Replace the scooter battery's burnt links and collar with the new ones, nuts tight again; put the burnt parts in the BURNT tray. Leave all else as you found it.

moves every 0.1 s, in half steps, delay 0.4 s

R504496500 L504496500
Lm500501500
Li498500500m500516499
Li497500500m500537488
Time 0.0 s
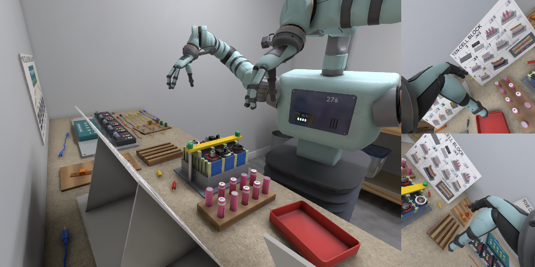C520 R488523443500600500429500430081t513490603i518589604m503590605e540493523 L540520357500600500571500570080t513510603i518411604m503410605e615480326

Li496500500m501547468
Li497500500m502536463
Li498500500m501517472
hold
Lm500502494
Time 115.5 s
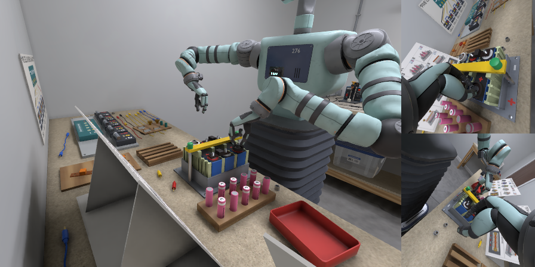C520 R506549454500600500558500419014t512521604i513558605m505537563e494494542 L538565403500600499599499486004t512471604i513447604m506462553e618541357

L500494502502612500500e430474509
L500494502502612500500t500501501i499500501m500501509
L502496504500612498500t501499501i500505501
L502496502500604498500t501502501i500503501
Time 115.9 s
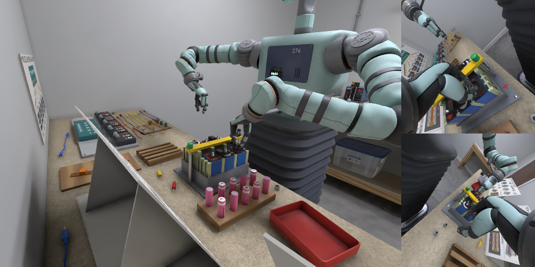C520 R506549453500600500558500419014t512521604i513558605m505537563e494494542 L538565402500600498554499416005t512471603i513445605m506462553e615531351

L502496500500564500500t501496498i501504498m500500502
L502496500500520500500t501490496i502508496m500500498
Lt501486495i502512495
L504498500500494500500t501488496i501510496m500500497
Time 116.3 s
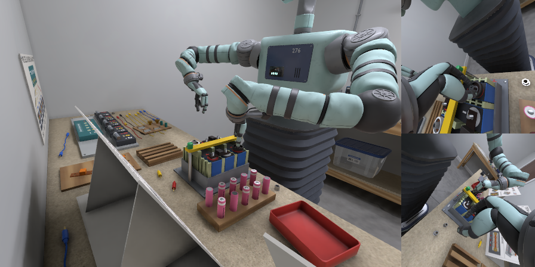C520 R506549454500600500558500419014t512521604i513558605m505537563e494493543 L538564403500600499473499404004t513472604i513447606m506464561e598524354

L504498500500454500500t501488496i501511496m500500497
L504496500498410500500t502488496e569532477
L504496500500390500500t502487496m500500497
L504498498500388502500
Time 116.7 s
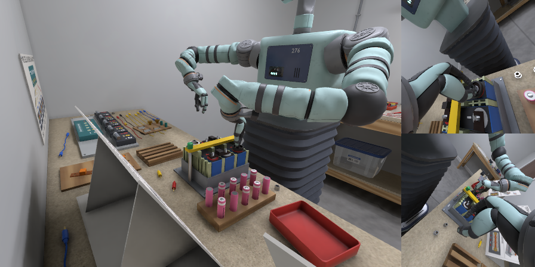C520 R506549454500600500558500419014t512521604i513558605m505537563e494493543 L538564403500600500456500410001t513470603i514449604m506463560e592521356

L504498498500388502500m500500497e574524487
L502498500500388502500
L502498500500388502500e544530506
L502498500500388502500i502512496m500499498
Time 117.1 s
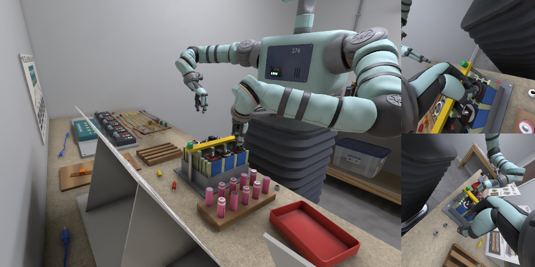C520 R506549454500600500558500419014t512521604i513558605m505537563e494493543 L538564403501600499522499403001t512469603i513449604m506463556e604527352

L502498500500388502500e499548536
L500498500500396502500t501491497i501510497
L500498498500436502500t500497499i500503499m500501501
L500498498500486502500t500501500i500499500m500501501
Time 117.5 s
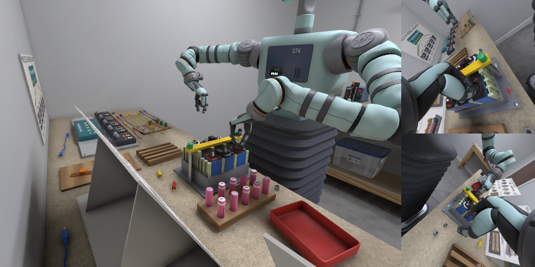C520 R506549454500600500558500419014t512521604i513558605m505537563e494493543 L538564403501600499588499453000t513468603i513448604m506463554e618532351

L502500498500546500500i500498500
L502500498498592498500t500501500i500498500e518452457
L502498498500608500500
L500496500502612500500e487454472
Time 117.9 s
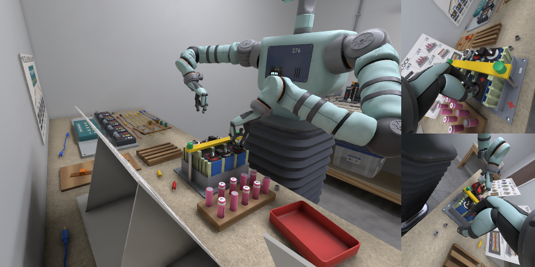C520 R506549454500600500558500419014t512521604i513558605m505537563e494493542 L538564403500600500599500511002t513470604i513448604m506463553e616541358

L500496500502612500500
L500494500502612500500e446472498
L500494502502614500500
L500496504502614500500t500500501i500500501m499500509
